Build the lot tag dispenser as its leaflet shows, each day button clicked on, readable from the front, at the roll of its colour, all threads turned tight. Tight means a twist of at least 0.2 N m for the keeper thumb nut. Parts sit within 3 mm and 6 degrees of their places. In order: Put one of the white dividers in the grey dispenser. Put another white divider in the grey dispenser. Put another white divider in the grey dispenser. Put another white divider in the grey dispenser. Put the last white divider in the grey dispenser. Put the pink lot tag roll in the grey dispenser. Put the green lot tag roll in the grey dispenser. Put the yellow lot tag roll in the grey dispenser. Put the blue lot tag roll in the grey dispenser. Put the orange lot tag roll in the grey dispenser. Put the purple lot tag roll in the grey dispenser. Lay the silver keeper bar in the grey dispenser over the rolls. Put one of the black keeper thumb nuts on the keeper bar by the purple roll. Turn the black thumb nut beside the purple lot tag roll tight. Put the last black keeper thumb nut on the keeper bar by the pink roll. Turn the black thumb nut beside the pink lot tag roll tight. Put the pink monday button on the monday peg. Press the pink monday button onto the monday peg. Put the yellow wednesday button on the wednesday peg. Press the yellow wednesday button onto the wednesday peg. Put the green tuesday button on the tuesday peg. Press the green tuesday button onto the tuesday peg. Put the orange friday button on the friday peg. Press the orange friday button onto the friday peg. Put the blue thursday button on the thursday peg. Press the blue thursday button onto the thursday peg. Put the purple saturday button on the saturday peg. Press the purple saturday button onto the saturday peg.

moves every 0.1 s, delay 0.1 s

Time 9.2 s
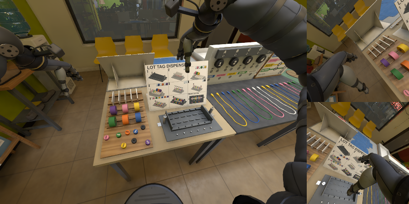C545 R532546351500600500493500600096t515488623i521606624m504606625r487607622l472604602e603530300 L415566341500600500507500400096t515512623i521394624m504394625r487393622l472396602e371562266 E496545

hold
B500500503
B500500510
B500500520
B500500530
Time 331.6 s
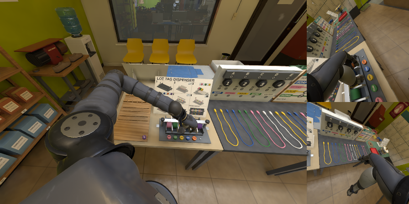C546 R632544266500600500572500569096t515488623i521606624m504606625r487607622l472604602e623535178 L551642325500600500400500493022t515478624i515428625m507456574r490460566l478461559e455570353 E546545

L477507504500470500500
L477507504500471500500e491511495
L477507504500471500500e495510496
L477507504500471501500e498511496
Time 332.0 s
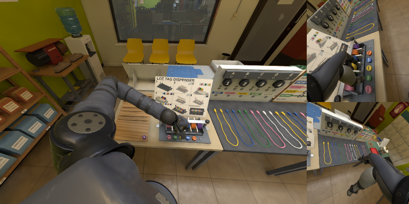C546 R632544266500600500572500569096t515488623i521606624m504606625r487607622l472604602e623535178 L541645327500600500413500451022t515478624i515428625m507456574r490460566l478461559e449576350 E546545

L476507504500471501500e499512496
L476507503500471501500e501512496
L475508503500471501500e502512496
L475507502500471501500
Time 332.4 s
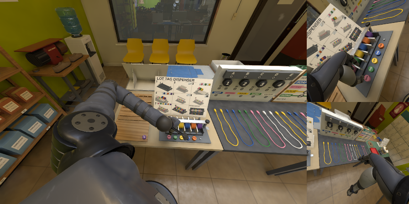C546 R632544266500600500572500569096t515488623i521606624m504606625r487607622l472604602e623535179 L531647329500600500441500419022t515478624i515428625m507456574r490460566l478461559e448581348 E546545

L474507501500471500500
L473507501500471500500
L472508501500471501500
L471508500500471501500e500510495
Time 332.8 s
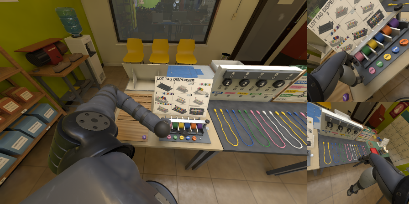C546 R632544266500600500572500569096t515488623i521606624m504606625r487607622l472604602e623535179 L520650330501600500481500402022t515478624i515428625m507456574r490460566l478461559e447586346 E546545

L470508499500471501500e497508495
L469507498500471501500e494508494
L467507497500471501500e491507494
L466507496500471501500
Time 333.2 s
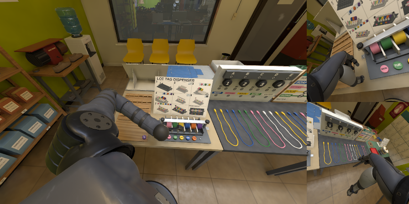C546 R632544266500600500572500569096t515488623i521606624m504606625r487607622l472604602e623535178 L507654330500600500524500403022t515478624i515428625m507456574r490460566l478461559e445590344 E546545

L466507496500471501500
L468508497500472500500
L472511497500476500500
L477515498500481500500
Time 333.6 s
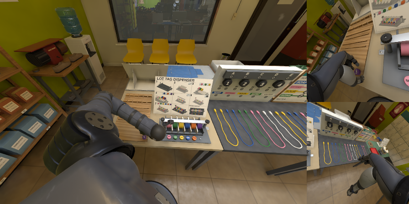C546 R632544266500600500572500569096t515488623i521606624m504606625r487607622l472604602e623535178 L493657328500600500562500421022t515478624i515428625m507456574r490460566l478461559e439592341 E546545

L486516498500489500500
L494515499499495500500
L499509500
L500503500
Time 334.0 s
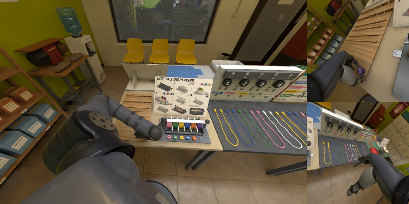C546 R632544266500600500572500569096t515488623i521606624m504606625r487607622l472604602e623535178 L486663327500600500576499435022t515478624i515428625m507456574r490460566l478461559e435593339 E546545

hold
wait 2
Lt500491500i500508500
Lt500488500i500511500
Lt500494500i500506500
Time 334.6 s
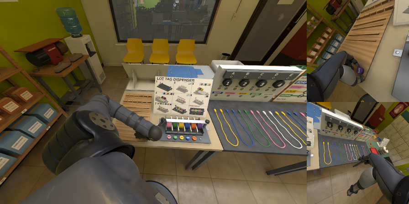C546 R632544266500600500572500569096t515488623i521606624m504606625r487607622l472604602e623535178 L486664327500600499576499435016t515475625i515431625m507456574r490460566l478461559e435593339 E546545

Lt500496499i500504499m500500499r500500499
Lt501492497i501508497m500500497r500500497l501500497
Lt501491497
L501493500500501500500t501489497i502509497m500500497r500500497
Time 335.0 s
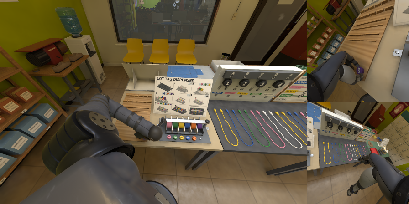C546 R632544266500600500572500569096t515488623i521606624m504606625r487607622l472604602e623535178 L486664327500600499576499435011t515471624i515435625m507456572r490460564l479461558e435593339 E546545

L504481500500502500500i501509498m500500497r500500497l501500498e504493505
L515475500500508500500t500490498m500500497l500500498e515489512
L530478499500517500500m500500497r500500497l500500498e530487518
L541485499501524501500m500500497r500500497l500500498e539493516
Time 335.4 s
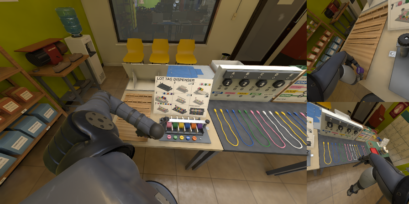C546 R632544266500600500572500569096t515488623i521606624m504606625r487607622l472604602e623535179 L491656327500600499570499428011t515470624i515434625m507456569r490460561l479460555e438590341 E546545

L546492499500527501500e538500510
L547497498500528500500m500500497r500499498l500499498e533503506
L547498498500528499500e531501505
L546498498500527499500m500500497r499499498l500499498e529498504
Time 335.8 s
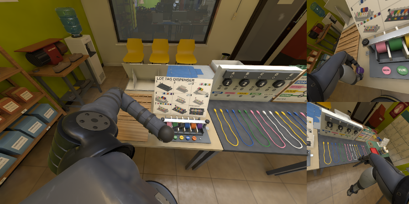C546 R632544266500600500572500569096t515488623i521606624m504606625r487607622l472604602e623535178 L510653327499600500536500407011t515470624i515434625m507456565r491460558l479460553e453589346 E546545

L546498498500527500500e527496504
L547499499500527500500e526494504
L547499499500528499500t501491498m500499499r500498499l500499499e523493503
L546498498500528499500e521491503
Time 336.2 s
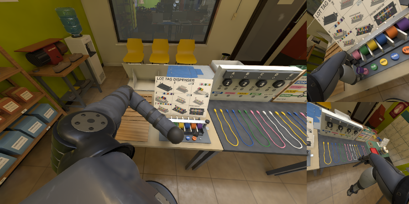C546 R632544266500600500572500569096t515488623i521606624m504606625r487607622l472604602e623535179 L530653326499600500497500400011t515470624i515434625m507456563r490459557l478459551e466588348 E546545

L546497498500527499500
L546498499500527499500
L547498499500528499500
L547498499500528500500e519490501
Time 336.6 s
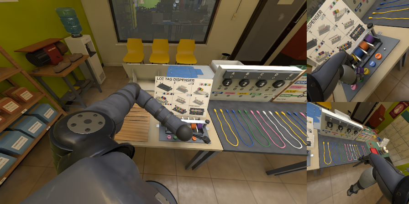C546 R632544266500600500572500569096t515488623i521606624m504606625r487607622l472604602e623535179 L550652325499600500457500410011t515470624i515434625m507455563r490458556l478458551e475584349 E546545

L547498499499527500500e520488501
L546500498499527499500e520489500
L544502498499526499500e520491498
L537508499499522499500e518497496
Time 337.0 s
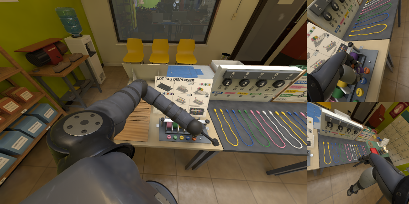C546 R632544266500600500572500569096t515488623i521606624m504606625r487607622l472604602e623535179 L570652325499600501425499434011t515470624i515434625m507455563r490458556l478458551e484580349 E546545

L527517500500516499500e514503495
L515521500500510499500
L506519499
L501513499
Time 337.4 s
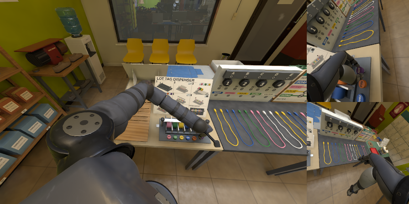C546 R632544266500600500572500569096t515488623i521606624m504606625r487607622l472604602e623535179 L580658325499600501412500452011t515470624i515434625m507455563r490458556l478458551e491580347 E546545

L500506500
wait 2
L499500500
Lt500491497i502510497l501501501
hold
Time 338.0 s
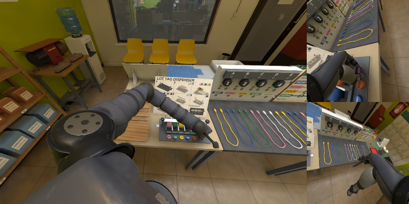C546 R632544266500600500572500569096t515488623i521606624m504606625r487607622l472604602e623535179 L581661324500600501412500452011t515470624i515434625m507455563r490458556l478458551e491582346 E546545

hold
Li501509498l501501501
hold
Lt501490498
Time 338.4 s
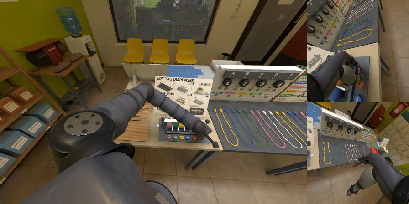C546 R632544266500600500572500569096t515488623i521606624m504606625r487607622l472604602e623535179 L580661324500600501412500452011t515471624i515435625m507455563r490457556l479459551e491582346 E546545

hold
hold
hold
hold
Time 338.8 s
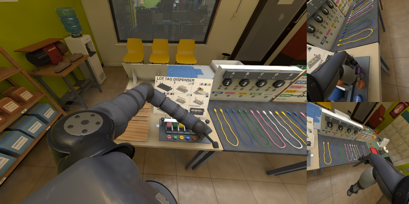C546 R632544266500600500572500569096t515488623i521606624m504606625r487607622l472604602e623535179 L580661324500600501412500452011t515470624i515434625m507455563r490457556l479460552e491582346 E546545

L500501499500501500500
L499503499500502500500
L499504499
L499505500
L499505500
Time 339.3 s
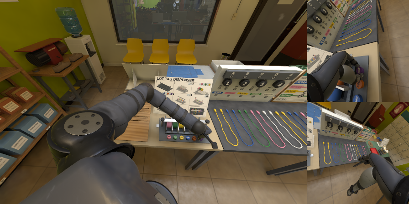C546 R632544266500600500572500569096t515488623i521606624m504606625r487607622l472604602e623535179 L580662324500600500412500453011t515470624i515434625m507455563r490457556l479460552e491582346 E546545

L500505500
L500503500
hold
hold
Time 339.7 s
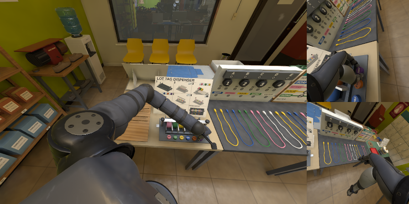C546 R632544266500600500572500569096t515488623i521606624m504606625r487607622l472604602e623535179 L580664324500600501412500453011t515470624i515434625m507455563r490457556l479460552e491584345 E546545

L500501500
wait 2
Lt501493498i501507498l500501501
Lt500498500i500502500l500500501
L500500500t500501500i500499500l500499500
Lt500502500i500498500l500499500
Lt500503500i500497500
Lt500504500i500496500
Lt500504500i500497500m500500501r500500501l501501501
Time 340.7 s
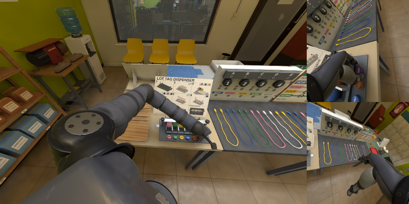C546 R632544266500600500572500569096t515488623i521606624m504606625r487607622l472604602e623535179 L580664324499600500412500453015t515473624i515431625m507455563r490457556l478460552e491584345 E546545

Li500499500m500501505r500500503l500500502
Lm500502507r500501503l501501505
Lm499502508r500502507
L500498500m499500506l500500503
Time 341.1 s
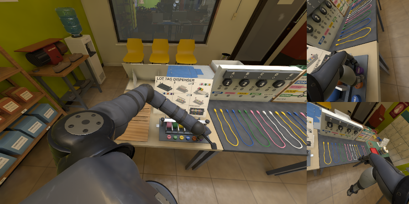C546 R632544266500600500572500569096t515488623i521606624m504606625r487607622l472604602e623535179 L580664324500600501412500453019t515476624i515429625m507456568r490458559l479460555e491584345 E546545

L500494500m499500505r500500503l500500502
L499490500m500500502r500500502l500500502
L498489499m500500502r500500502
L496491498
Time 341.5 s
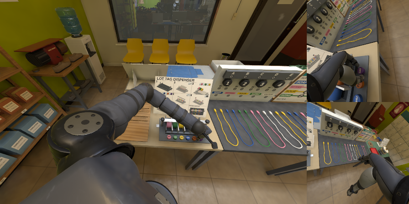C546 R632544266500600500572500569096t515488623i521606624m504606625r487607622l472604602e623535179 L580661324500600501412500453019t515476624i515429625m506457573r490459564l479461558e491583346 E546545

L490495495e493495504
L484499494e490497504
L488501496
L495503498
